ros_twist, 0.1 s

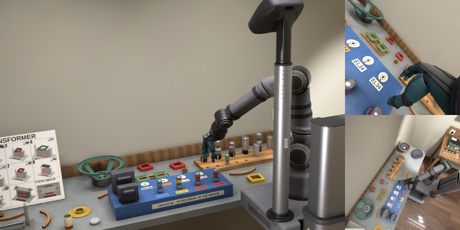R 358 233 141, -2 1 -100, 100 6 -2, 56, tips 14 5 104, 18 74 106, 3 73 106. Base. Camera -1118 843 793, 92 -29 -28, -31 -95 -5

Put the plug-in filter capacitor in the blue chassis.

twist: {linear: {x: 0.226, y: -0.033, z: 0.006}, angular: {x: -0.03, y: -0.02, z: 0.52}}
gripper: {position: 0.058}
thumb: {thumb_x: 0.000, thumb_y: 0.000, thumb_z: 0.000}
index: {index_x: 0.000, index_y: 0.000, index_z: 0.000}
middle: {middle_x: 0.000, middle_y: 0.000, middle_z: 0.000}
cmd_vel: {linear: {x: 0.000, y: 0.000}, angular: {z: 0.00}}
